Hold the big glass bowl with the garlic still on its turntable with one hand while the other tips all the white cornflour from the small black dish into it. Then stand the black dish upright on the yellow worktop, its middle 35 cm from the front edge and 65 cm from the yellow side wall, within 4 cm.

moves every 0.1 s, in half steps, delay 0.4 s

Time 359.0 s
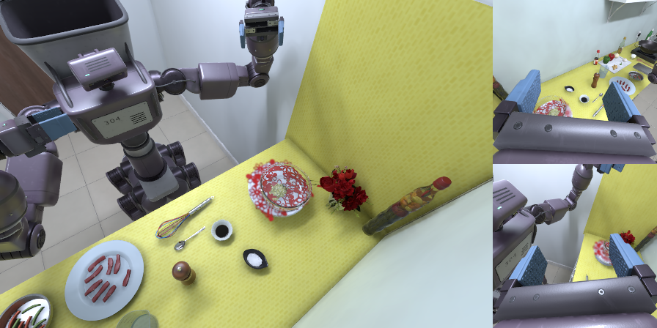C555 R397594351567510573571461441094e342671300 L513575409498515401401514504094e518649486

hold
R508504497500502503500 L504504498503498503500
R521512492500506508500 L511512494506496505491
R540524482500512518500 L522526488512492511500
R561538474501518528500 L532540480518488516490
R580548468502524537500 L543552474524484521500
R596558460502530542500 L552564469530480527491
R604562456504534544500 L555568469531478528500
R605564455504538544500e519460493 L555568469530476527490
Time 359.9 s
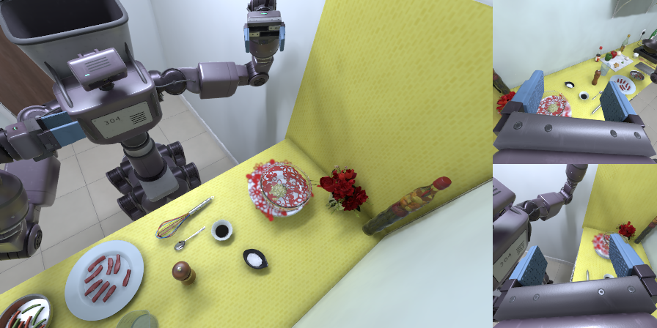C555 R408601347572521566570473433094e340669299 L518581406503525403400504498075e518648488

R603564455503540541500e531460496 L554568470530472524500
R603564455503542538500e537460498 L554570470530470524491
R603564455502546537500e545462501 L554570470530470524500e494456503
R603564455502548534500 L552568472528468523494e497454494
R601564454502548531500 L552570472527466521500e502466483
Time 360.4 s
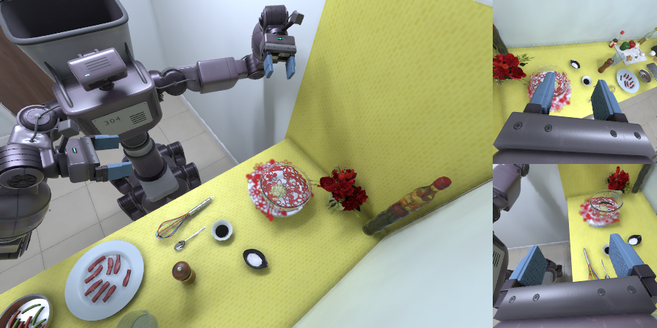C555 R435617335576549543549501413094e343659297 L533600398515553417405484473049e516641493

R598564454501550528500 L551570473525464520500e508482470
R600564455500552527500 L548572473525464517500e517504451
R600564455500552524500 L547572475525464514500
R600566455498554520500 L547574475523464513500
R597566455495556517500 L543572477522464512500
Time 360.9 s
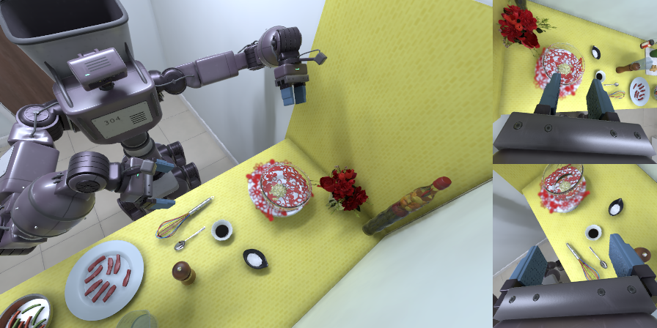C555 R460633324571569515510511401094e358650299 L546618391523574437421476443041e516631490

R593566457495556514500 L536572481519468509500
R591568459494554513500 L532570483513476506500
R590572460493550510500 L525560485507486504500
R585574463493542507500 L517544491504494501500
R572572468494530503500 L508526494
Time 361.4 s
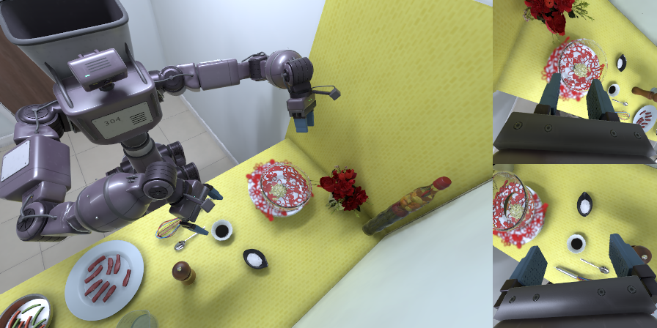C555 R486651312555581482460508409094e381645308 L557637385530588463447483417041e521637476

R560564476496520502500 L503512497
R544552481497512500500 L501504499
R531536490
R517520493
R507508498
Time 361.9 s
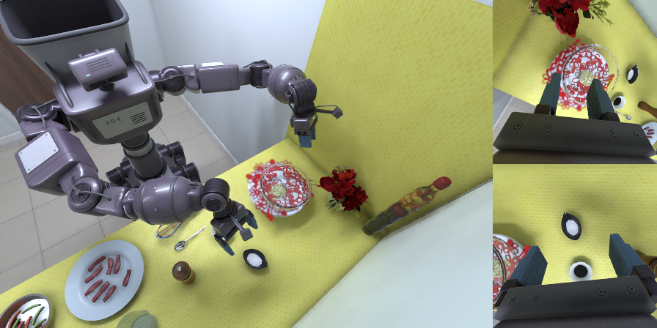C555 R507670302540584463431500427094e403645327 L561648382531590469453486413041e521641472

hold
hold
R500502500 L500500500500498500500
hold
hold
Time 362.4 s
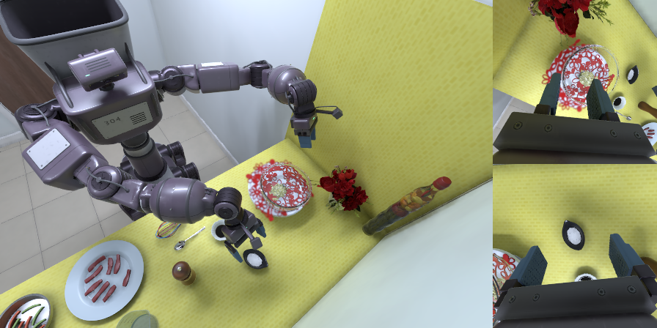C555 R511675301539583461430500429094e408645334 L562648382531590469452486413041e521641472

R500508500 L501508499
R501526499501500501500e502518486 L503526497501500501500e504514498
R503550497503500503500e501538463 L503546494e511528499
R505568494503500503500e499554445 L504562493503500503500e514538502
R504568496e497558441 L504564493e513538506
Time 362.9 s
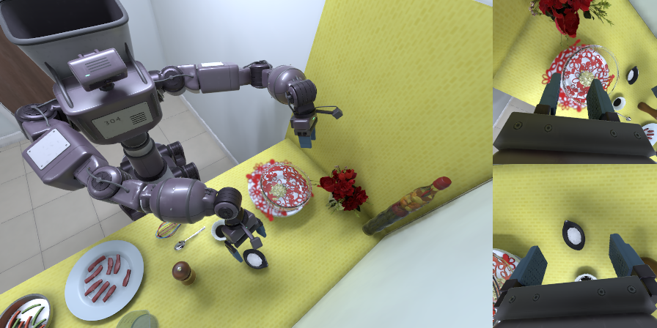C555 R511676301540583461430500429094e408646334 L562649382531590469453486413041e521641472

R500548500500500500500e497550446 L500548500e510528509
R500532503e499544450 L499536504500500500500e508522510
R501536501e502546450 L499536501e509520508
R501544499e502552448 L501544499e506516511
R500536500e502550448 L500536500e501504514
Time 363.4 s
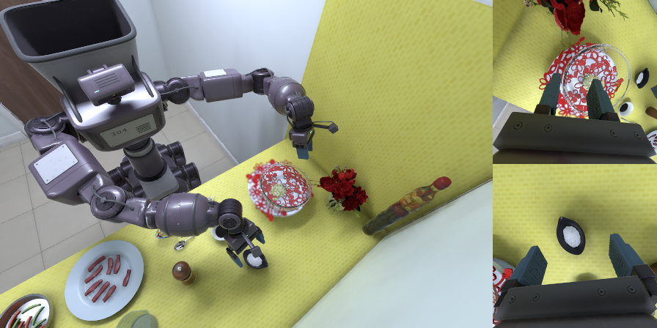C555 R512693300538585463430500429094e408659321 L562665381530591470453487412041e524650473

R497520503499500499500e503544452 L496522504499502499500e493482520
R497506503497500497500e505538456 L493512507497502497500e471430523
R499494501497500497500e503518470 L493500505497500497500e454392515
R499488501e502500489 L493486499e461408505
L493478505497500497500e483464504
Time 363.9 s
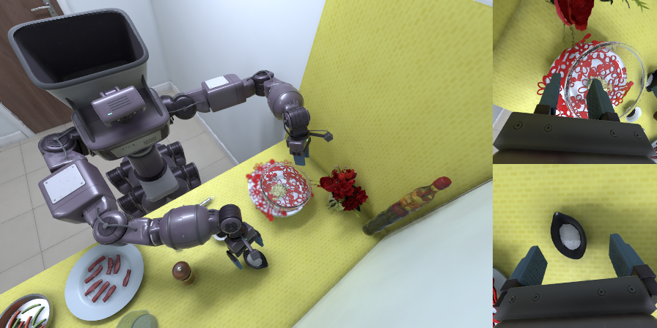C555 R512702300538584463430500429094e408672307 L562674382530591470453487413041e525651477

Le501502501
L507514498
hold
R500498497499500499500 L496502502
R504502501497502497500 L495514506
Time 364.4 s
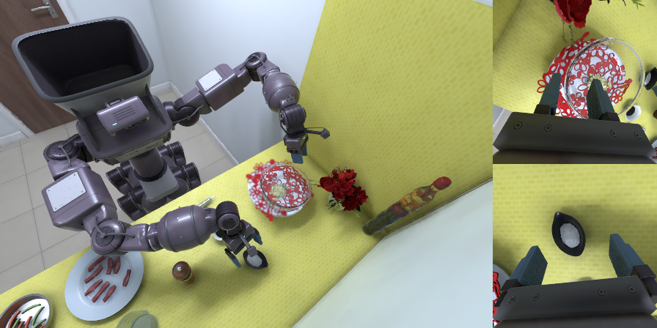C555 R512700301539583461430500429094e408674304 L561673383531590469453486413041e518636479

R510518498496506496500 L492538503
R514526496494510495500 L489552503
R517522499491512495500 L490550505
R517518499490514493500 L493544505
R518522498491514492500 L500542500
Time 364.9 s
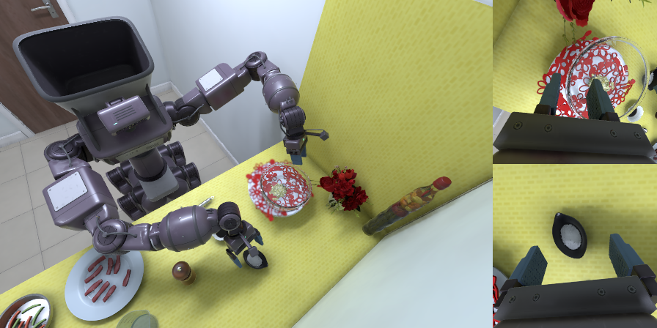C555 R513703300540582458428500431094e409675304 L560678383531590469453486413041e517634479

R517526496493512493500 L504538496
R513518498494508495500 L504524496
R508508500496506496500 L501512499
hold
R501504499 L500504500
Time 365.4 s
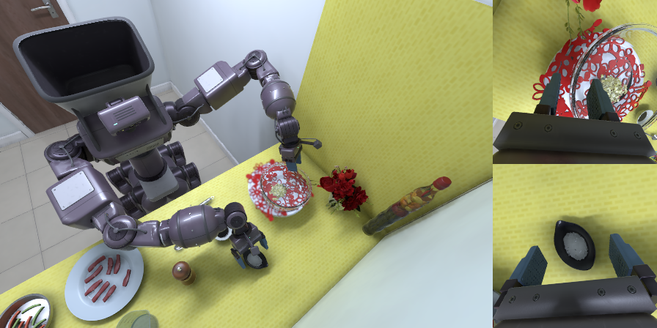C555 R517708300539576448420500440094e414678309 L559689383531590469453486413041e518635479

hold
hold
R501512499 L500500500500500500494
R503524497
R505534494
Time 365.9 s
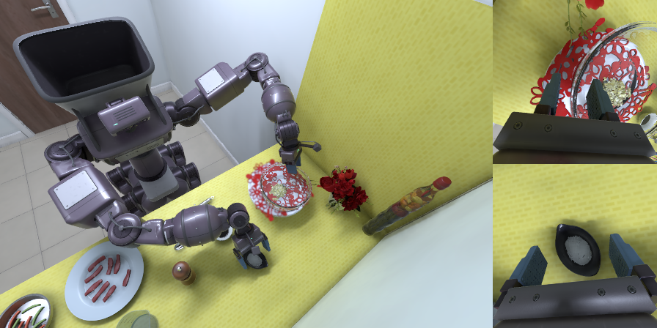C555 R518709299539574446419500442094e415678311 L560690383531590469453486413041e518636479

R507532493
R504522496
R500510497 L499498501500500500494
R499504499 L500500500
L499500499500500500494
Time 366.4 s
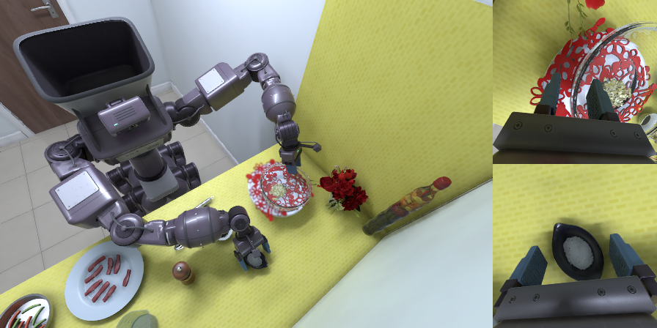C555 R519715298539574446419500442094e415681312 L560690383531590469453486413035e518636479

hold
L500502500500500500494
R500500500
L500500500500500500494
hold
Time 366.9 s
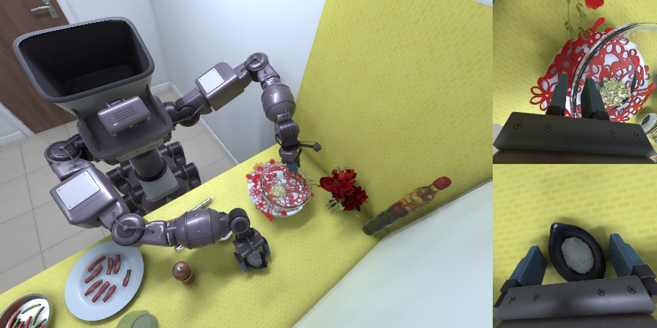C555 R519717298539574446419500442094e415682312 L559690383531590469453486413023e518636479

R500500500500500500494 L500500500500500500496
hold
L499500501500502500496
hold
R500500500500500500494
R500500500500500500494
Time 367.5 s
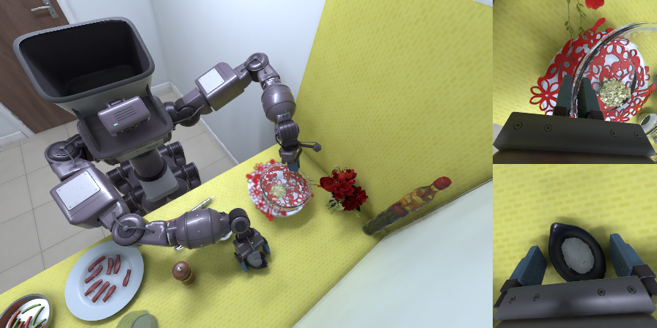C555 R519717298539574446419500442094e415682312 L560690383531590469453486413012e518636479

R500500500500500500494
R500500500500500500494
R500500500500500500494
R499500501500500500494
R499500501500500500494
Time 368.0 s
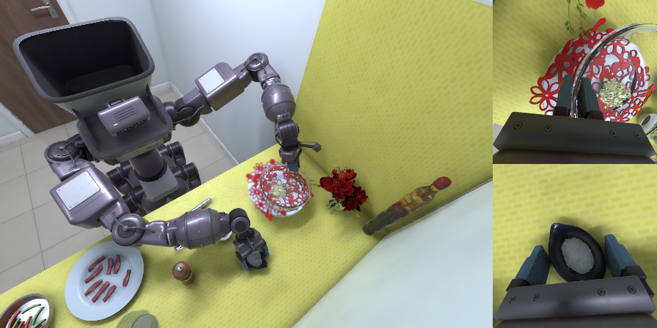C555 R519717298539574446419500442078e415682312 L559690383531590469453486413012e518636479

R500500500500500500494
hold
hold
R500498500500500500494
R500492500
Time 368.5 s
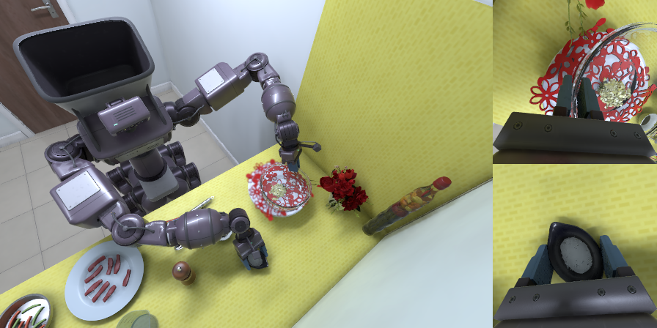C555 R519717298539574446419500442068e415682312 L559690383531590469453486413012e518636479

R500480500
R499454504
R497430506500498500500
R496408510500494500500
R495398517500488500500
R496394529500480500500
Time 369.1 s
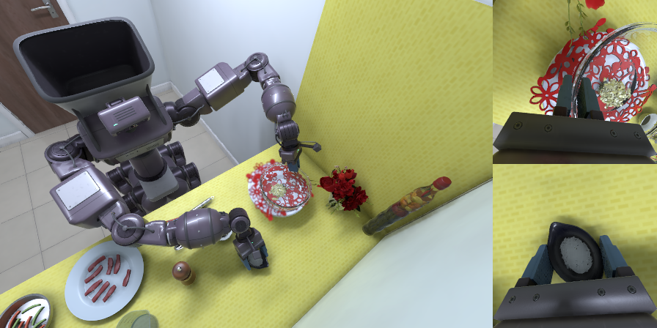C555 R519714298539574446419500442068e415680311 L559690383531590469453486413012e518636479

R495398541500474500500
R496414561500472500500
R500432581501470501500
R502454599501468501500
R500474610500468500500
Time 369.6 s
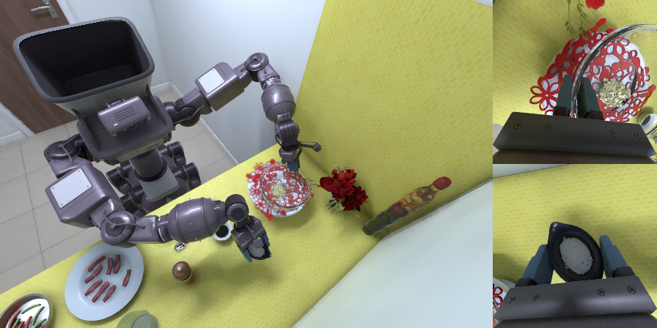C555 R518688303545574451426500432068e413666308 L559690383531590469453486413012e518636479

R497488616500468500500
R499496618500468500500
R500500616501470499500
R500504610501472499500
R499504588500476500500
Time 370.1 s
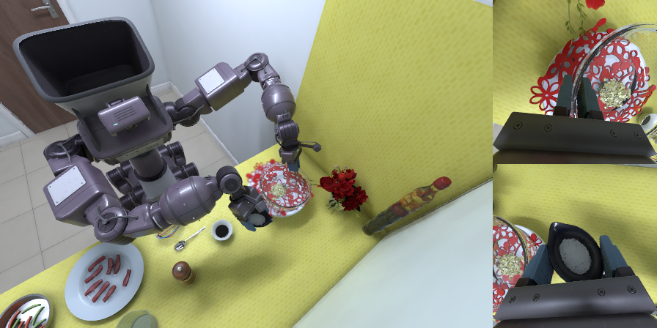C555 R517674328557574465449500414068e415662310 L559690383531590469453486413012e518636479

R499504561501482501500
R500502530
R499500510500498500500
hold
R500500500
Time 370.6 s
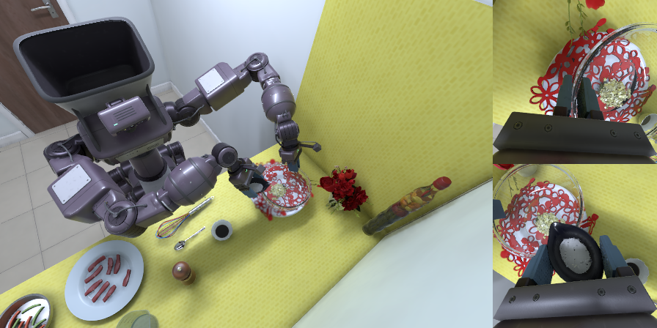C555 R517675356564574481472500404068e419663316 L559690383531590469453486413012e518636479

hold
hold
hold
hold
Re494474495
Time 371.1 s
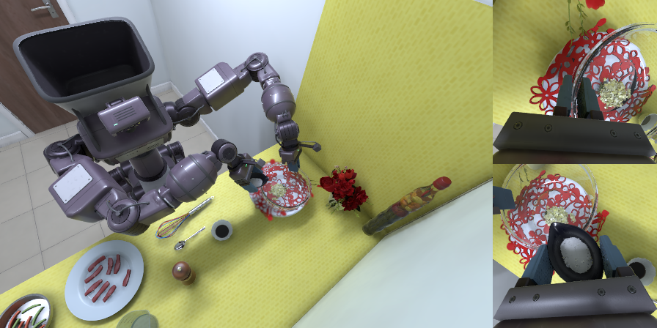C555 R517675358565574483474500403068e420663316 L559690383531590469453486413012e518636479

Re490446493
R500496500e487434496
Re486434501
Re488434505
Re488434508
